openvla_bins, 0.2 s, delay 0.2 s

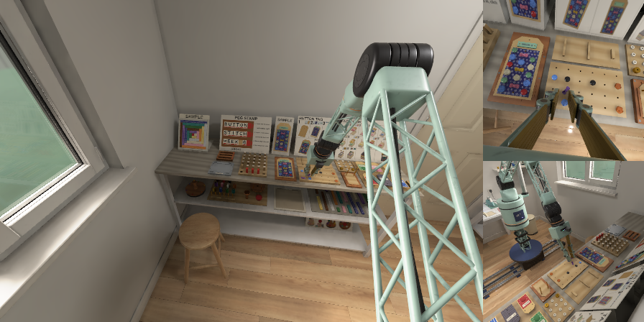R 438 72 1187, 5 50 86, 99 8 -11, 26. Base. Camera 821, 0 -81 -59

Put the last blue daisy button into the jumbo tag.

128 128 128 128 128 128 38 128 128 128
